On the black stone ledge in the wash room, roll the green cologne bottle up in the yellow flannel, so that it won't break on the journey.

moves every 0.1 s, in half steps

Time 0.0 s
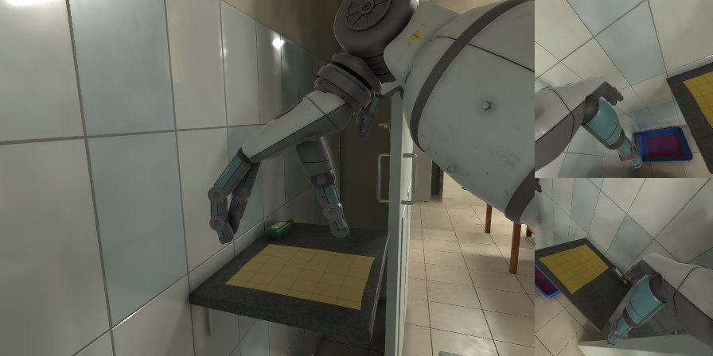C511 R585509485501600499400501510119t521486652i530630654m506630655e663520562 L505532356500600500599500489119t522514652i530370654m506370654e590534272

hold
R498500499
R493500496 B499500498
R487500491500498500500 B498500495
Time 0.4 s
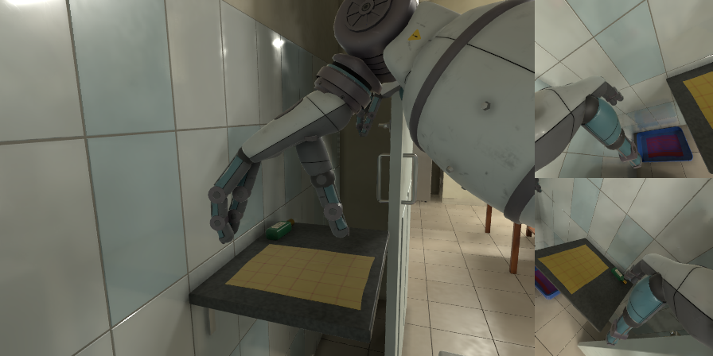C511 R584509485501600500400501510119t521486652i530630654m506630655e663520562 L505533357500600500599500489119t522514652i530370654m506370654e590534272

R484500486500496500500 B496499492
R479500483500496500500 B495499490
R474500480500494500500 B494499488
R468500476500494500500 B494499486
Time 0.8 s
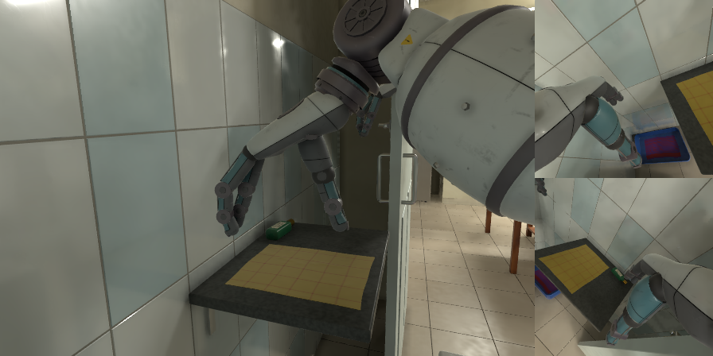C511 R584509485501600500400501509119t521486652i530630654m506630655e661522560 L506532364500600500599500486119t522514652i530370654m506370654e589534276

R464500469500494500500 B493498483
R459500466500492500500 B492498482
R458500465501492502500 B491499480
R456500462501492502500 B490499479
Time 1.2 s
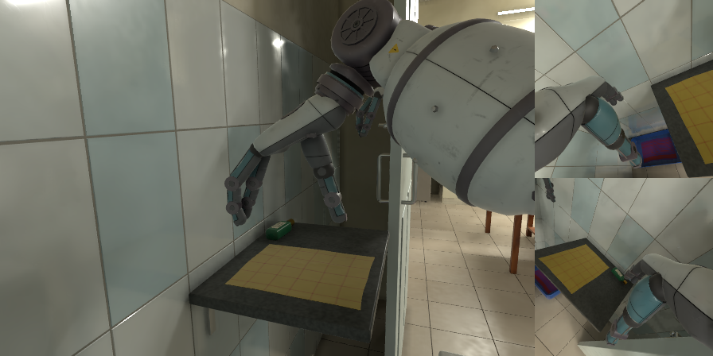C511 R584509485501600500400501510119t521486652i530630654m506630655e660525558 L508533375500600500598500481119t522514652i530370654m506370654e586534282

R452500457500492500500 B489498478
R450500456500490500500 B489498477
R448500458498490501500 B489498476
R446500457499490503500 B489498475
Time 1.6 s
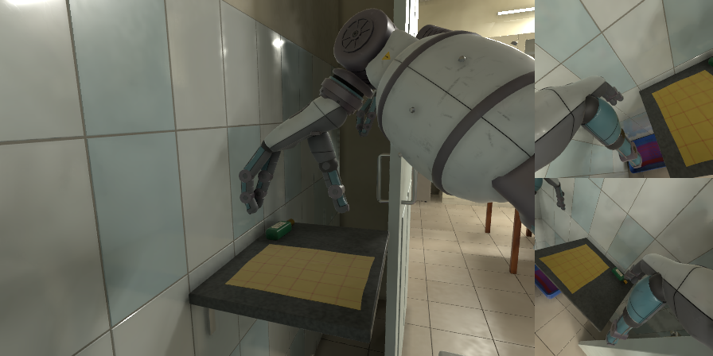C511 R584509485501600499400501509119t521486652i530630654m506630655e661527555 L512532388500600500597500474119t522514652i530370654m506370654e583534291

R446500455501490502500 B489498476
R449500455500490500500 B489498476
R448500456500490500500 B489498476
R449500458499490503500 B489498476
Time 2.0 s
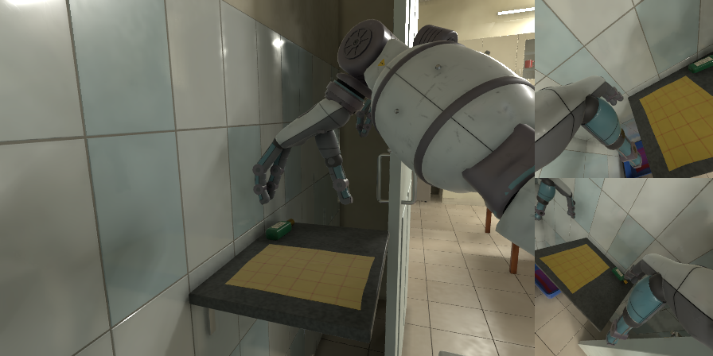C511 R584509485501600500400501509119t521486652i530630654m506630655e664527552 L517532402500600500594500467119t522514652i530370654m506370654e581534300

R451500462499492503500 B490498478
R455500463500492500500 B490498479
R457500464500492500500 B491499480
R460500466501492502500 B492499482
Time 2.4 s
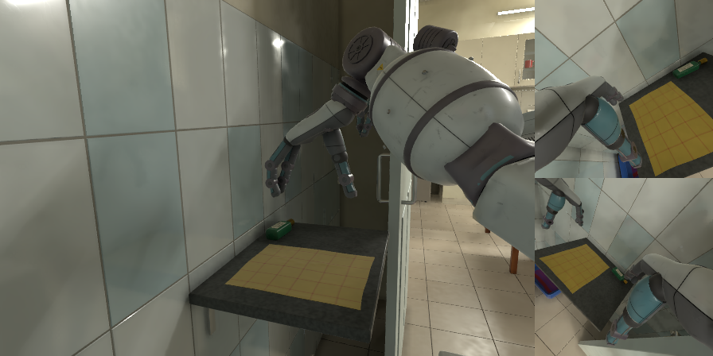C511 R584509485501600500400501509119t521486652i530630654m506630655e668527549 L522532414500600500592500461119t522514652i530370654m506370654e580534308

R464500470499494503500 B493499484
R468502475500494500500 B493498486
R474500481500494500500 B494499487
R480500484 B495499490
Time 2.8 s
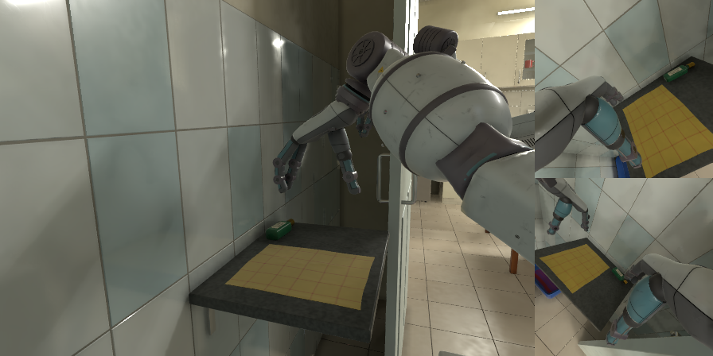C511 R585509485501600500400501509119t521486652i530630654m506630655e671527547 L526532421500600500591500458119t522514652i530370654m506370654e579534313

R484498487498498501500 B497499492
R488500489500498500500 B498499495
R492500496
hold
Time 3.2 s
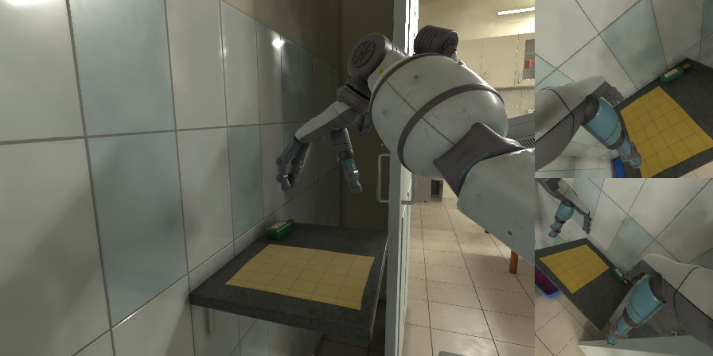C511 R584509485501600500400501509119t521486652i530630654m506630655e672527546 L527532424500600500590500457119t522514652i530370654m506370654e579534316

hold
hold
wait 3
Ri501500500m501500500
Ri503500500m502500500
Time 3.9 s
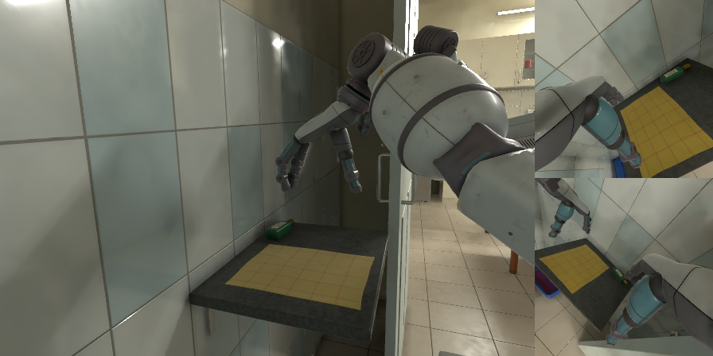C511 R584509485501600500400501509119t521486652i530630654m506630655e672527546 L527532424500600500590500457119t522514652i530370654m506370654e579534316

Ri503500500m503500500
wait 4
Ri501500500
hold
Li501500500m501500500
Li503500500m502500500
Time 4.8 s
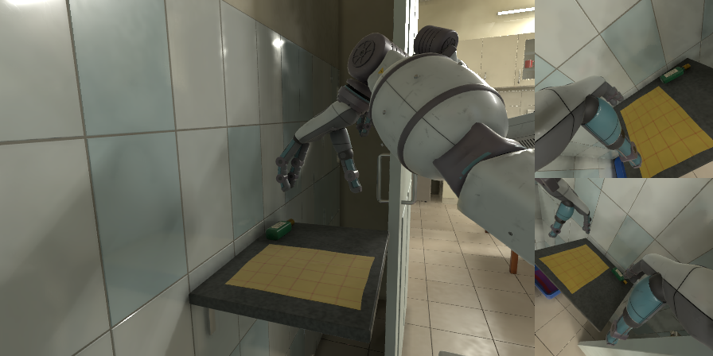C511 R584509485501600500400501509119t521486652i534629654m509630655e672527546 L527532424500600500590500457119t522514652i530370654m506370654e579534316

Li503500500m503500500
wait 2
Li501500500
hold
Ri500499501 Li500501501
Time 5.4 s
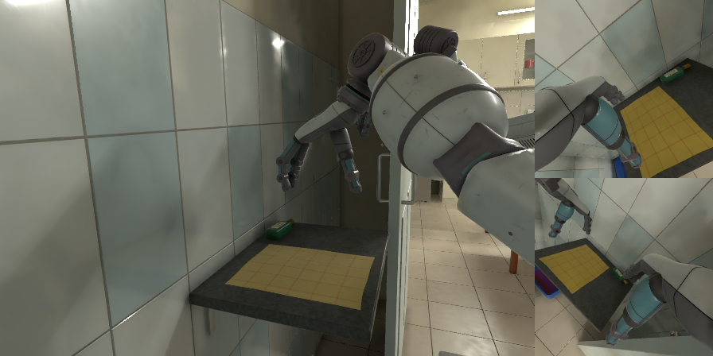C511 R584509485501600500400501509119t521486652i534629654m509630655e672527546 L527532424500600500590500457119t522514652i534371654m509370654e579534316

Rt500503501i500493501m500496500 L498504511t500497501i500506501m500504500
Rt500507501i500490501m500493500 L495512525502500503500t500493501i500510501m500507500
Rt500510501i500489500m500490500 L492524549502502506500t500490501i500511500m500510500
Rt500511500m500489500 L486534569503502508500t500489500m500511500
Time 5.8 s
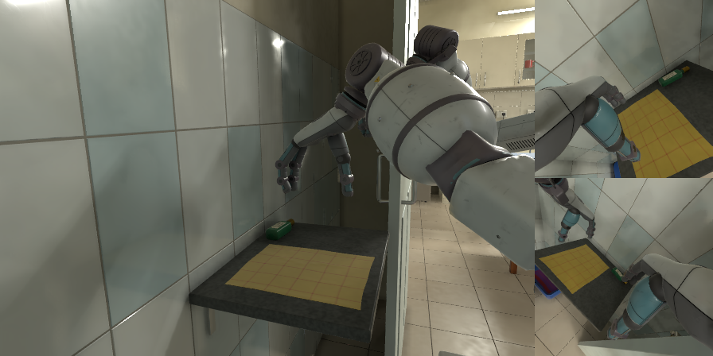C511 R584509485501600500400501509103t522495653i534617655m509622654e672527546 L526536431498600501590502456103t522505653i533383655m509379654e578536319

Rt500510500i500495499m500489500 L483540586505502511500t500490500i500505499m500511500
Rt500510500i500493500m500489500 L483544593506500513500t500490500i500507500m500511500
Rt500510500i500491500m500489500 L483544596506500513500t500489500i500510500m500511500
Rt500511500i500489500m500489500 L483546596506502513500t500489500i500511500m500511500e499522563
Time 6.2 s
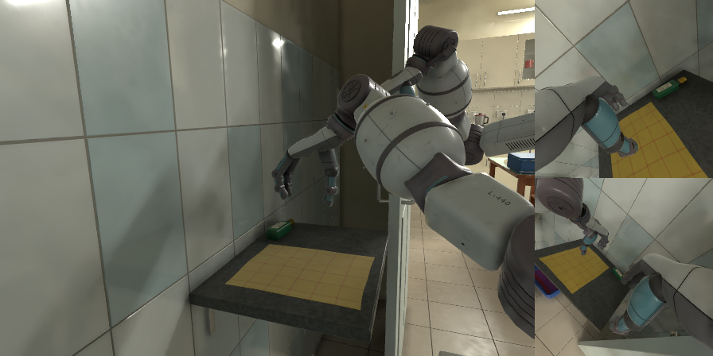C511 R584509485501600500400501509079t522508653i534608655m509607654e672527546 L521545450490599505589511456079t522492653i533393655m509393654e578542333

Rt500512500i500489500m500489500 L483546596508502512500t500489500i500511500m500511500
Rt500511500i500489500m500489500 L482546594508502512500t500489500i500511500m500510500
Rt500510500i500490500m500494500 L481546597506502513500t500496500i500502500m500502500
Rt500507500i500495500m500495500 L481546597506502513500t501486498i500507499m500507498
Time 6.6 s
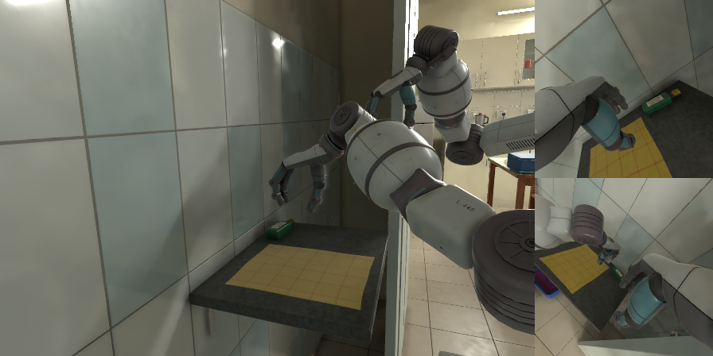C511 R584509485501600500400501509054t522521653i534594655m509596655e672527546 L517554471483598509587519455059t522481653i533402655m509402654e578546347

Rt500502500i500496500m500496500 L483546596506502513500t500501500i500502500m500502500
Rt500502500 L482546592506502513500t499499500e509516564
Rt500504499i500496499m500497499 L483548586506502513500e511514560
Rt499500500i500500499m500499500 L485550578507502510500e514516556
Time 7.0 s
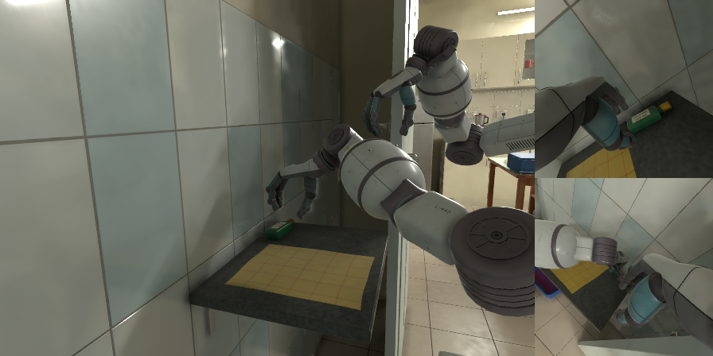C511 R584509485501600500400501509046t522525653i534591654m509592654e672527546 L513564490475596513585528455054t521479653i533405655m509404654e580549362

Rt499500500i500501500 L488548561504500507500
Rt500499500 L492538542503500505500
L496522522
hold
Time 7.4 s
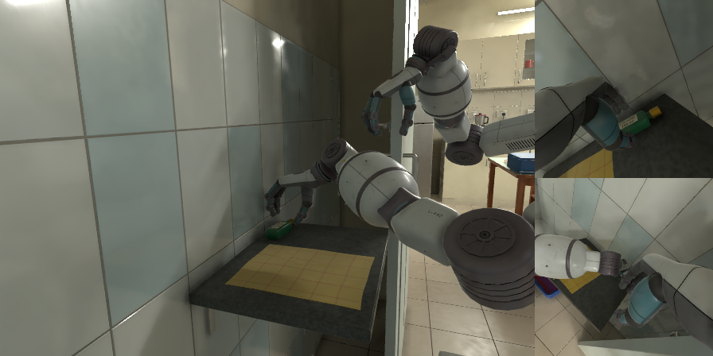C511 R584509485501600500400501509048t521524653i534592655m509592654e672527546 L512571498473595514584530455054t521479653i533405655m509404654e582552369

hold
L499500498
hold
hold
L498502501
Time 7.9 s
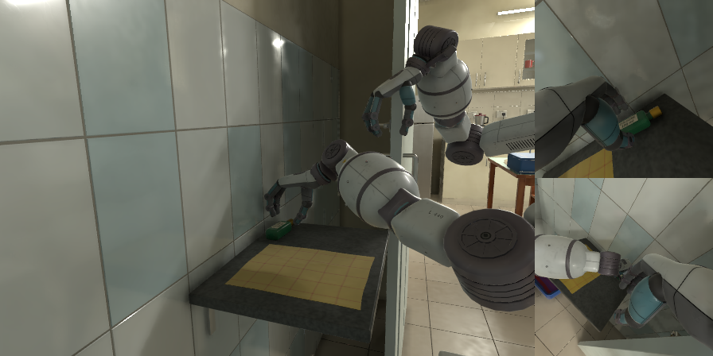C511 R584509485501600500400501509048t521524653i534592655m509592654e672527546 L512571498473595514584531455054t521479653i533405655m509404654e583552369

L491510504501504502500
L484520506501506502500
L483530504
L488534503
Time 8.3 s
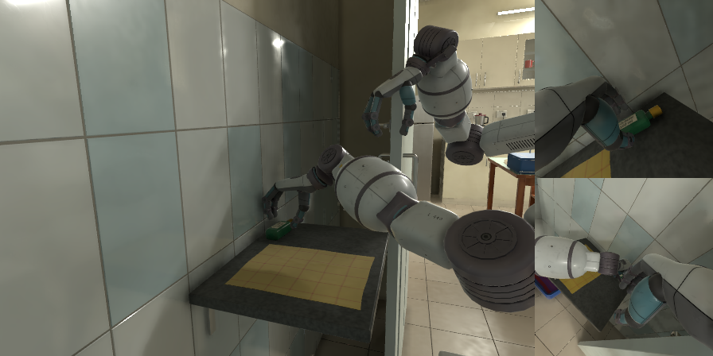C511 R584509485501600500400501509048t521524653i534592655m509592654e672527546 L509574498473595515582531453054t521479653i533405655m509404654e583553370

L495532503
L498526501
L500516500
L502510499
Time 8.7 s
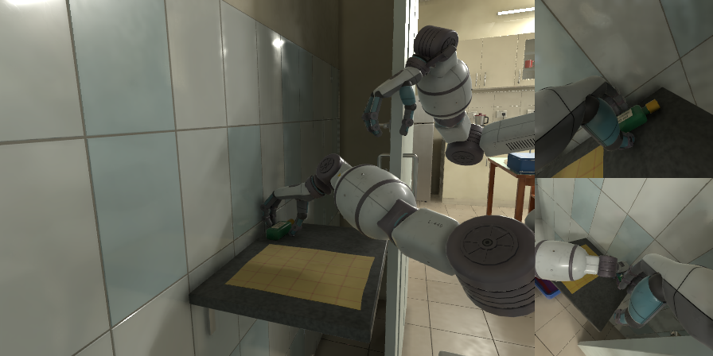C511 R584509485501600500400501509048t521524653i534592655m509592654e672527546 L508580499473595516582531453054t521479653i533404655m509404654e584555370

L506508498
L509506496t500501501
L517504493t501503501i501501500
L524504489t501505501
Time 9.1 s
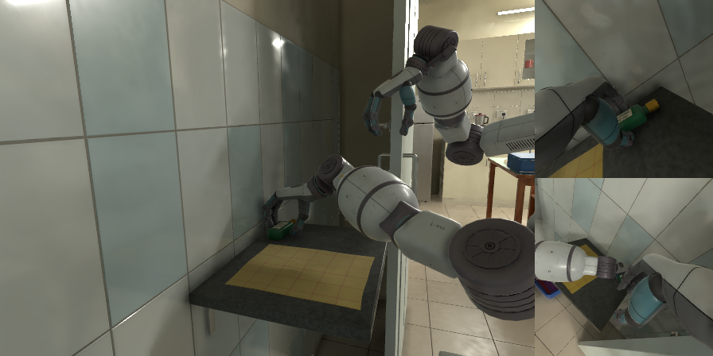C511 R584509485501600500400501509048t521524653i534592655m509592654e672527546 L510580498473595516582532453051t521475653i534404655m509404655e585556369

L530504487m501501500
L529506485t500506501
L524506489t500507501
L517504493t500508500i499501499m500501500
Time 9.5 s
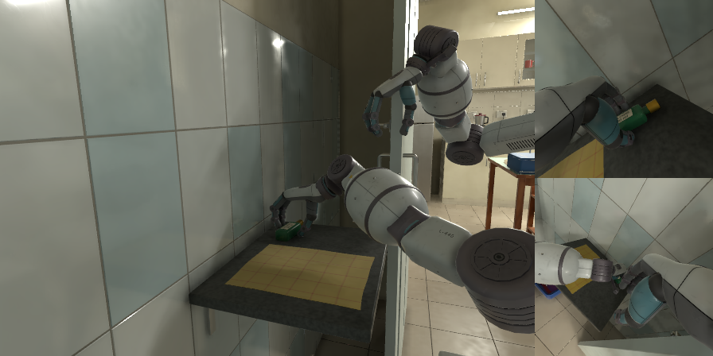C511 R584509485501600500400501509048t521524653i534592655m509592654e672527546 L516580495473595516582532453051t522476653i534405655m510404655e586559365

L509506496t500508500
Lt500508500
hold
hold
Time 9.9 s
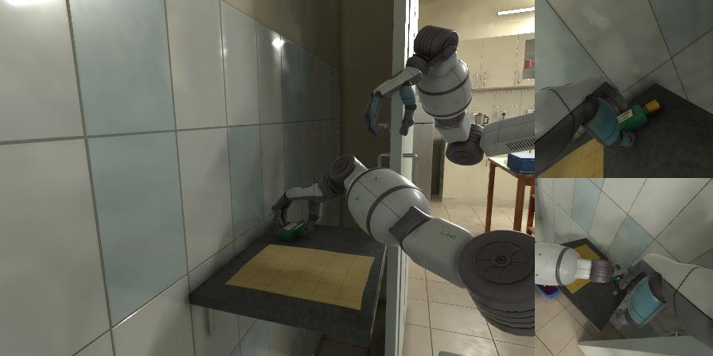C511 R584509485501600500400501509048t521524653i534592655m509592654e672527546 L517580495473595516582532453052t522478653i533405654m510405655e586559365

L500506500497500495500t500510500i500498501m499498500
L497504502493500490500t500515500i500494501m499494500
L493502504488502482500t499516500m500494500
L492502506484502477500t499513500i500496500
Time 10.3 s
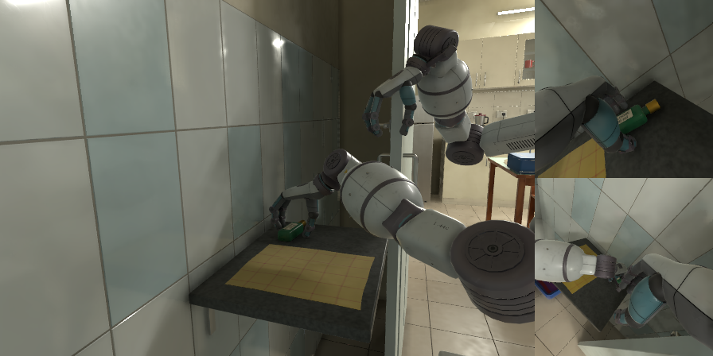C511 R584509485501600500400501509048t521524653i534592655m509592654e672527546 L516580495482598510585520451070t521491653i533400655m509399655e585556368

L492504506485502474500
L493504504485502474500t500495500
L495504503488502479500t501492500
L497500502494500487500t500492500
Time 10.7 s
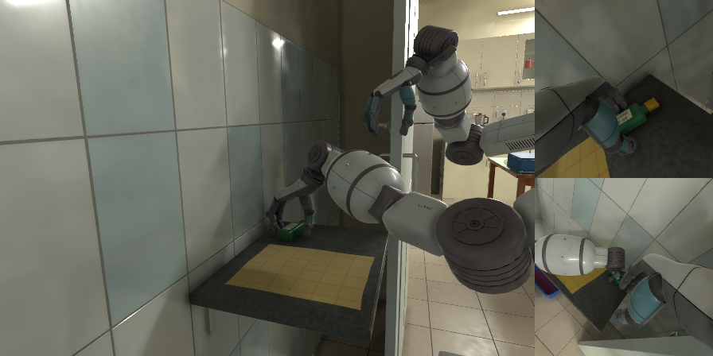C511 R584509485501600500400501509048t521524653i534592655m509592654e672527546 L516581496499600501586502449069t521488653i533399655m509399655e583550376

L500500500496500493500t500496500
L500498500499500498500
hold
L500502500
